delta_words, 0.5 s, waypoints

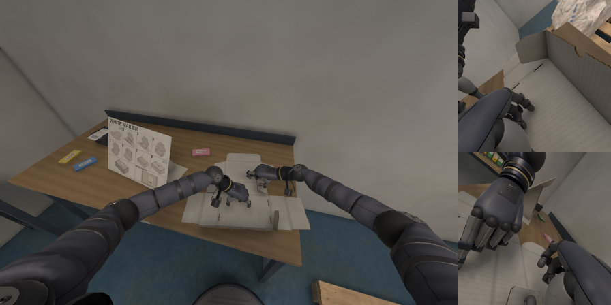R 124 629 453, -37 92 15, -84 -40 36, 29, tips 15 16 107, 16 78 108, 6 43 74, -10 40 66, -21 39 60. L 44 664 350, 0 100 2, -100 0 8, 53, tips 15 0 125, 15 -93 125, 6 -44 74, -9 -40 66, -21 -39 59. Base. Head 6 43. Camera 1481, 0 69 73, 100 0 0

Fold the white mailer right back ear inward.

R left 14 down 24 away 3 tipnear 2 tipright 3 close 1t501500500i500500500m500500500r500500500l500500500 L left 11 down 23 near 1 tipnear 1 tipleft 3 close 15t500498500i502519501m500500499r500500500l500500500 B500500500
